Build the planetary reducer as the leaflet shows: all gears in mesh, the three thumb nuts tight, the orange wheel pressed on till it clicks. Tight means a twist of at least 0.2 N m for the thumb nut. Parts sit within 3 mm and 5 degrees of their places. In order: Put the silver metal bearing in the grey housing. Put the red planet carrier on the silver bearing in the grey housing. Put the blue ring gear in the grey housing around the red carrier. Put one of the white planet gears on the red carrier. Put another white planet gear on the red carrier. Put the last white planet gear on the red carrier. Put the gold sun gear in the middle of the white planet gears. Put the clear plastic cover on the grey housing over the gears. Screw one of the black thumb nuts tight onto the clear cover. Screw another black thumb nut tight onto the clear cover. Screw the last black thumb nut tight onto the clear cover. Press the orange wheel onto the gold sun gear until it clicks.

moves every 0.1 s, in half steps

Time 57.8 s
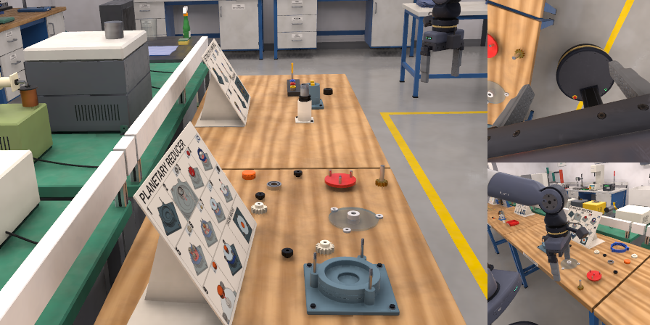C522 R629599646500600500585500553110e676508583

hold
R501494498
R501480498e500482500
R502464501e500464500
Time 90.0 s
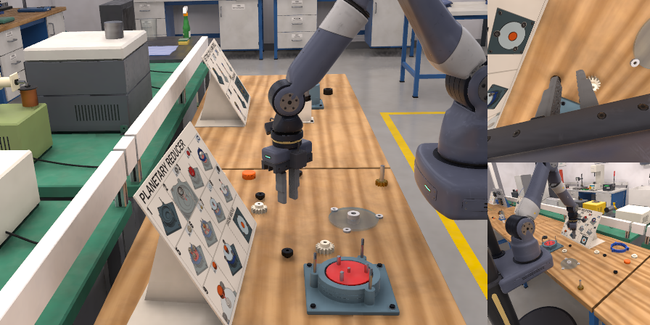C522 R519641545501600499575500566024e563512552

R451500597501474503500
R451498594501474503500
R452498592502476501500
R451498594502476501500
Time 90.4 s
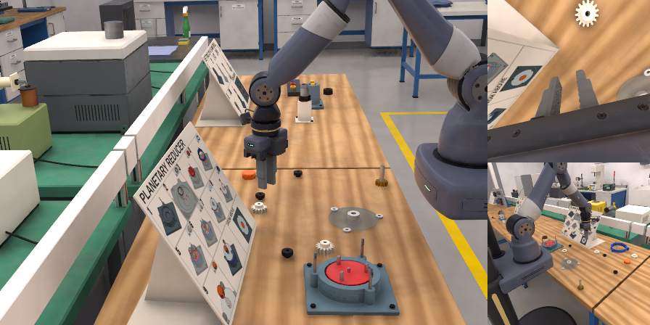C522 R506641569500600499560501580024e559516564

R447500592500476500500
R441500586500476500500
R434500579502476501500
R427498571502476501500
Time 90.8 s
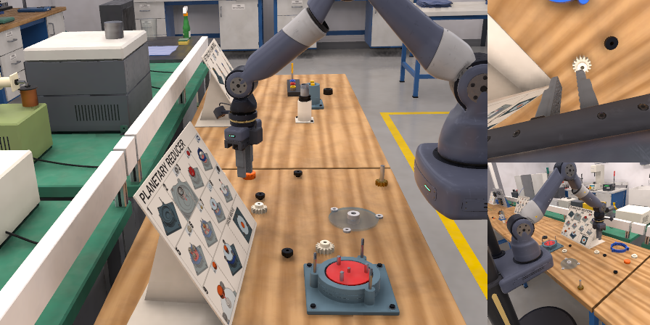C522 R492641587500600499544500590024e553524574

R416498559502476501500
R409500543500476500500
R403504526499476502500
R405512515501478503500
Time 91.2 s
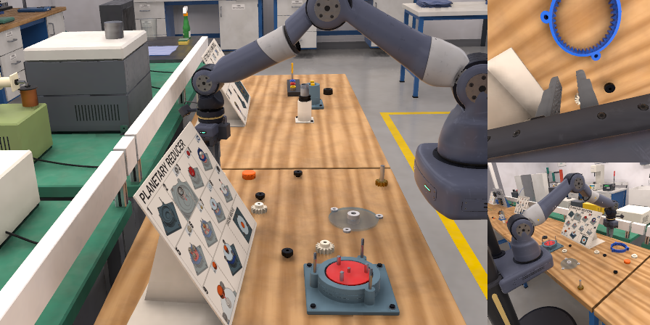C522 R471642596501600499526501596024e544539579

R420536508501478503500
R446554505501480503500
R471552501501486503500
R491536499502490501500
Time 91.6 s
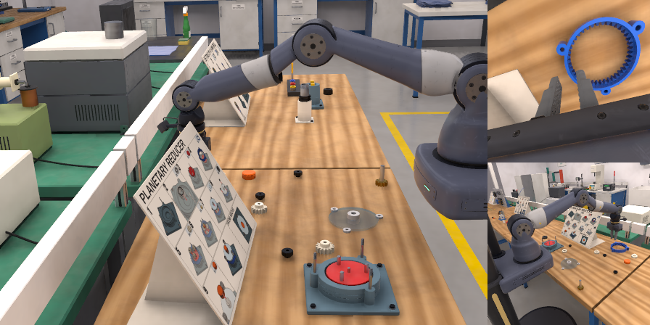C522 R461653596500600499513500599024e536559580

R498518499
hold
R500498500499500502500
hold
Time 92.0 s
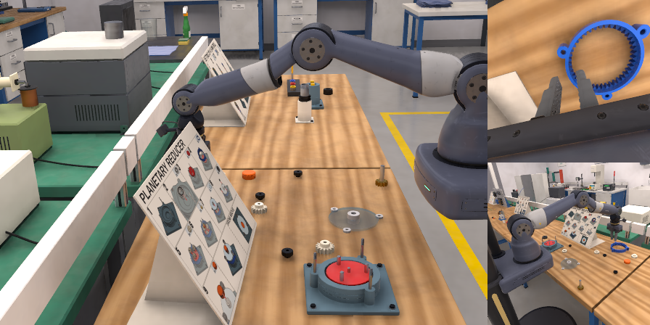C522 R460654596500600500512500599024e536562580

hold
R508520498
R512542496
R509546496
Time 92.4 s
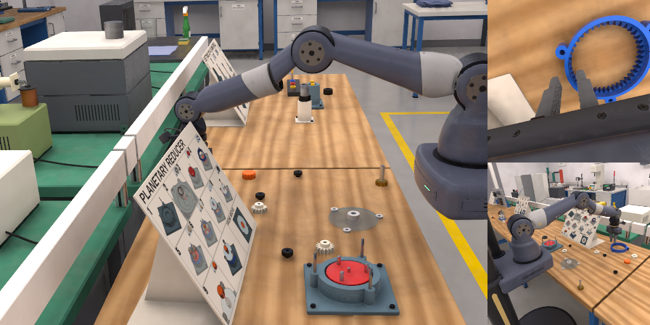C522 R461659596500600500512500599024e536563580

R504534498
R502516501
hold
hold
R503498499500500500476
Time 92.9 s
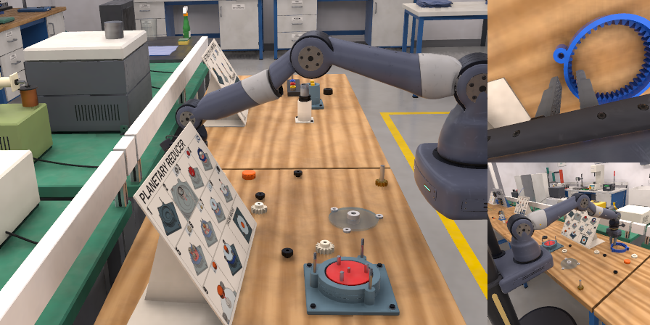C522 R462664596500600500512500599024e535566580

hold
hold
hold
hold
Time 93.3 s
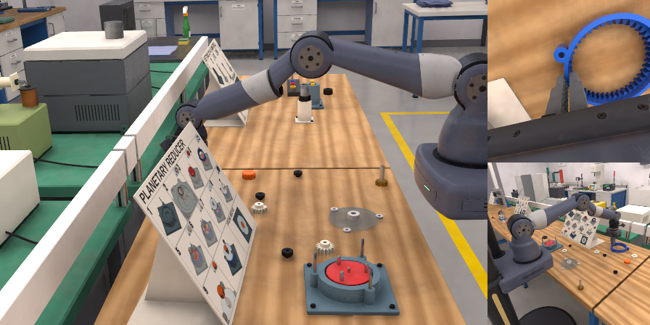C522 R462664596500600500512500599006e535566580

hold
hold
hold
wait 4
R503470499500498500500
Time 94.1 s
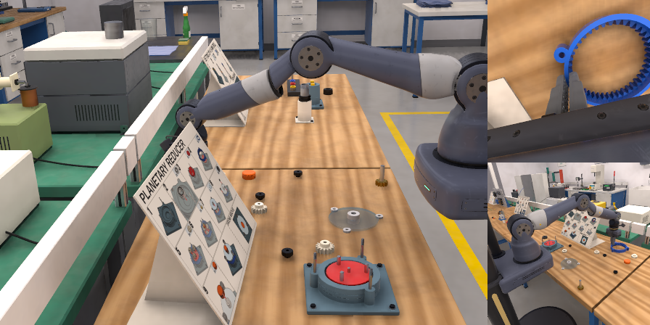C522 R462663596500600500512500599006e535566580

R505440499500492500500
R512412500502486501500
R522398499500482500500
R539396498500480500500
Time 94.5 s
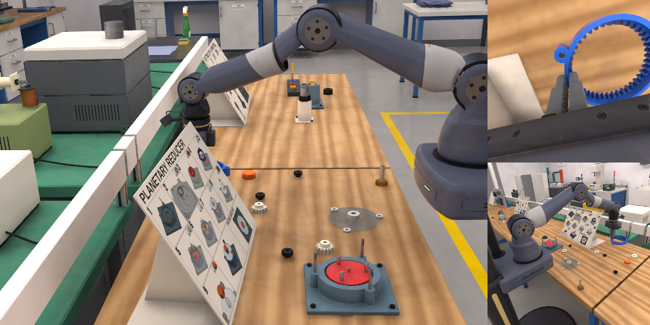C522 R465644595500600499500501600006e539551580

R556408496500478500500
R574424493501478498500
R589438488501480498500
R593456474500480500500
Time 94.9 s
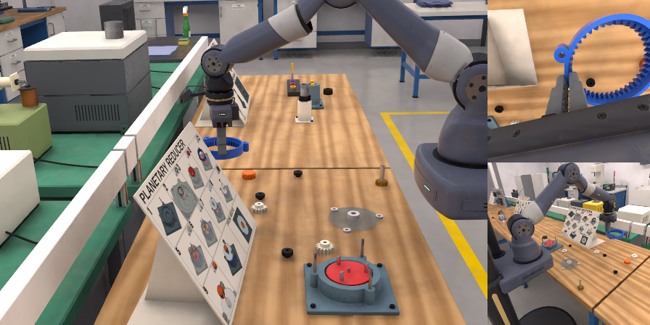C522 R482629593499600500484500599006e550528578

R591470457500478500500
R587482440501478498500
R580490429501480498500
R572498419501480498500
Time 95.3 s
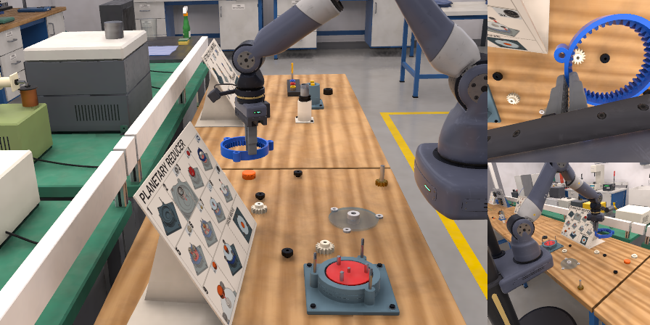C522 R500626579500600500468500595006e562513571

R566504413500478500500
R562508411500478500500
R561510410500480500500
R559510409500480500500
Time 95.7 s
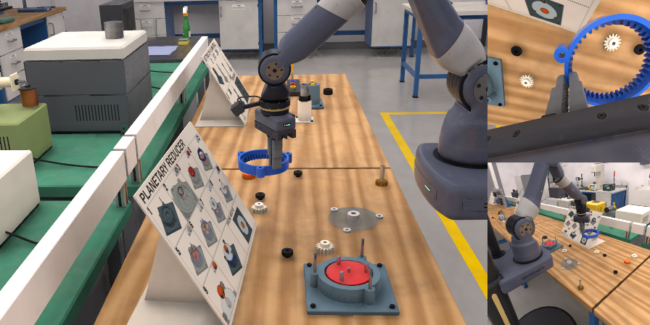C522 R514628559500600500453500588006e569507561

R557510408498480499500
R557510408498480499500
R558510411500478500500
R558512411500478500500
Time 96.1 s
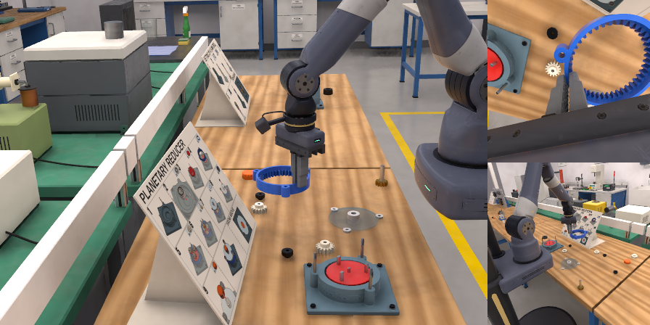C522 R526631539500600500439500579006e574504551

R559512409500480500500
R559510409500480500500
R559510409500478500500
R556510410498478499500
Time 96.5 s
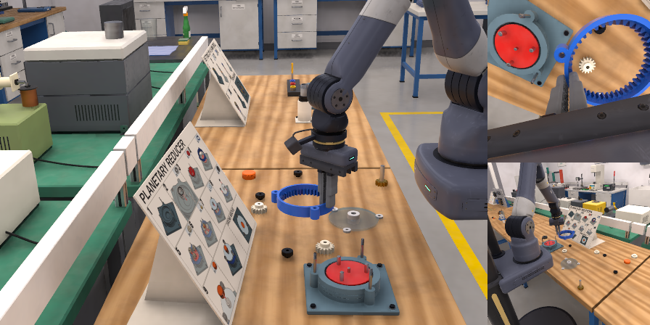C522 R537633521500600501429499570006e578504540

R557512408498480499500
R559512409500480500500
R559512409500480500500
R554510413497480501500
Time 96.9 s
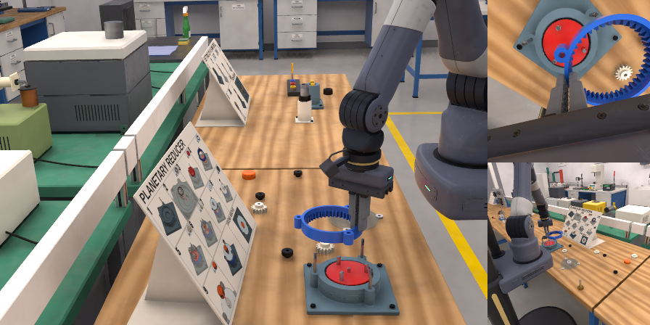C522 R552637499500600501417500556006e583505528

R548510424497482501500
R534514448500486500500
R519520472500490500500
R506512490
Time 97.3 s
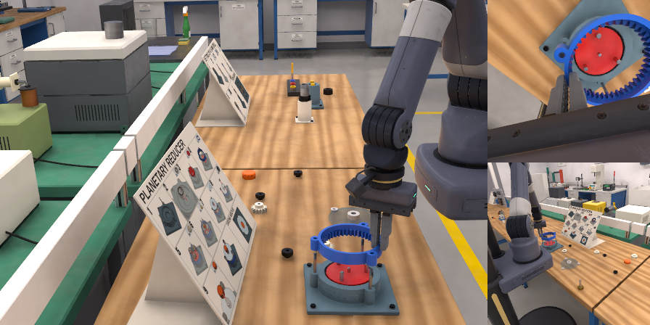C522 R558641488500600500412500548006e586508520

R501502498
hold
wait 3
R498498503
hold
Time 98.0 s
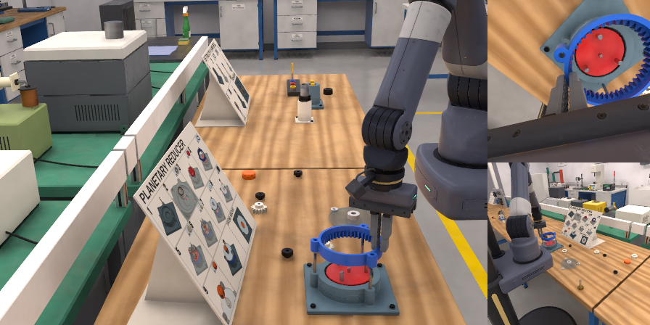C522 R558641488500600500412500548006e585509519

hold
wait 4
R502500504
R503502507
R502504508
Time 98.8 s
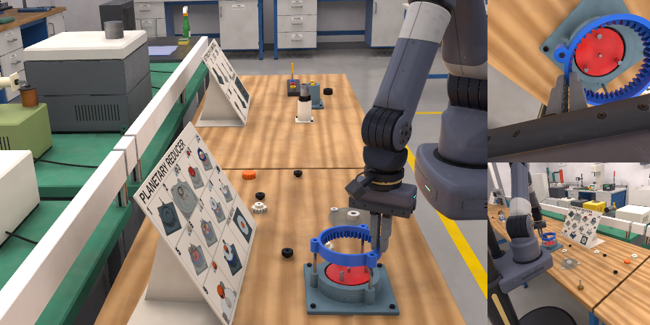C522 R558641489500600500412500548006e585509519

R501506505
R501508503
R502510501
R501510503
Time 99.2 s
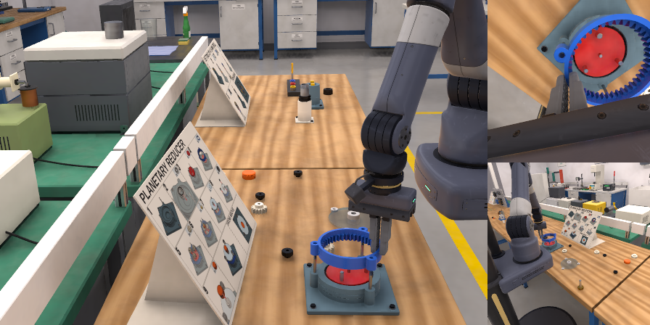C522 R558643489500600500412500548006e584510518

R501510503
R501508503
R501508503
R501510503
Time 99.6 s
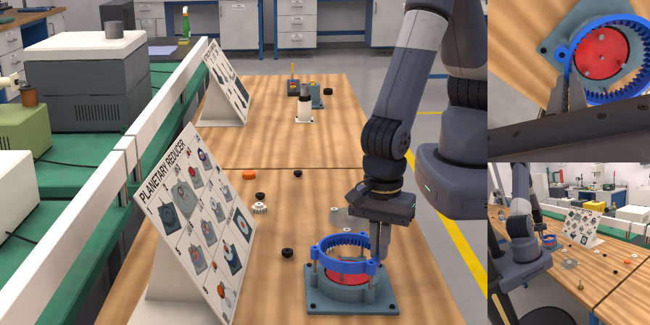C522 R558646489500600500412500548006e583511517

R501510503
R501510503
R501510503
R501508503
